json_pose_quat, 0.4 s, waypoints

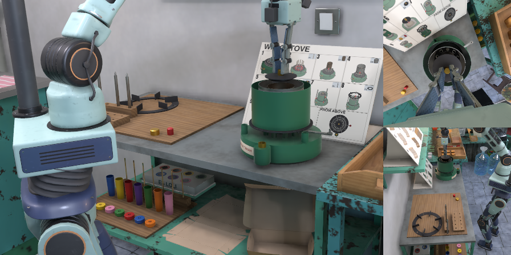R 604 83 1115, 0 0 -100, 39 -92 0, 16. Base. Camera -43 -1182 1408, 27 91 -31, 95 -30 -5
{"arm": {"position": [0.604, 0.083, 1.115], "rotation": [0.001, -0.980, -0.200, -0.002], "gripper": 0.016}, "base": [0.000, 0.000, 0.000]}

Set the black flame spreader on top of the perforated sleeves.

{"arm": {"position": [0.605, 0.084, 1.092], "rotation": [-0.001, -0.981, -0.196, 0.002], "gripper": 0.000}}
